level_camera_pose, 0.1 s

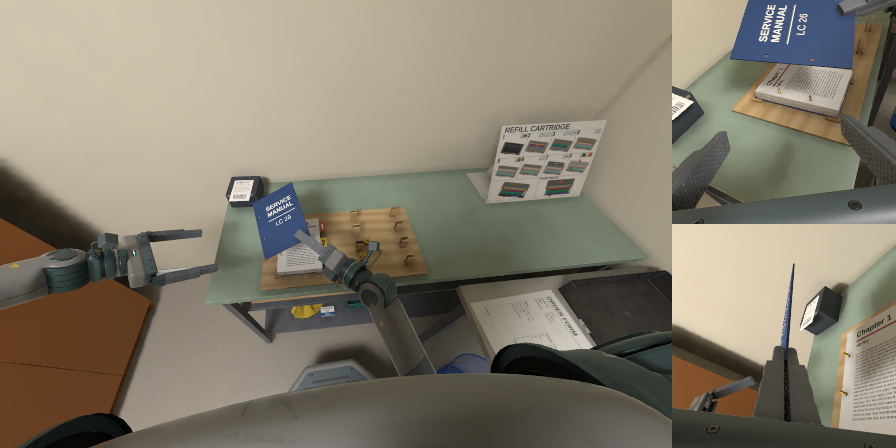R -96 543 369, -74 11 66, 32 93 21, 2. L -369 572 339, 69 53 50, 59 0 -81, 128. Base. Head -8 53. Camera 737, 0 80 60, 100 0 0
R476636342426511566532593521002 L408643335569553550559500419128 B500500500 E500500

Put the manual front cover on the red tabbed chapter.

R479651342433507574520597509000
